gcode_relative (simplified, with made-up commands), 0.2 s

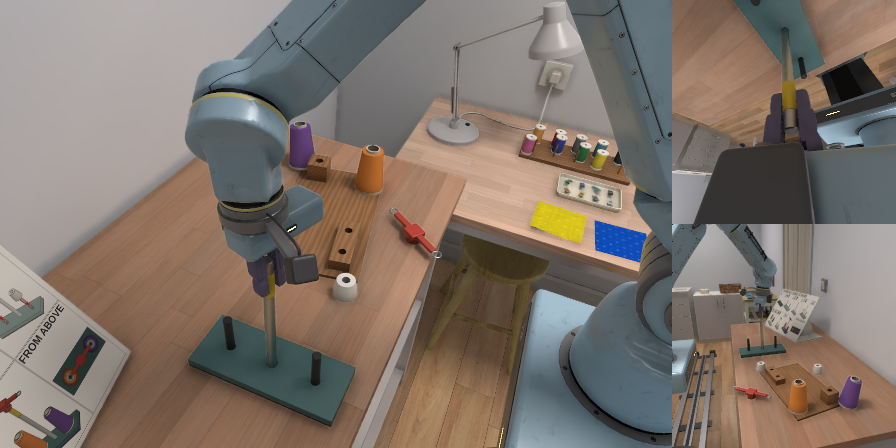R 482 153 181, -11 4 -99, -33 -94 0, 12. Camera 279 464 587, 28 -70 -65, -91 -41 6

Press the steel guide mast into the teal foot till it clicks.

G91 G1 X0.0 Y0.0 Z1.0 A0.0 B0.0 C0.0 S0.2
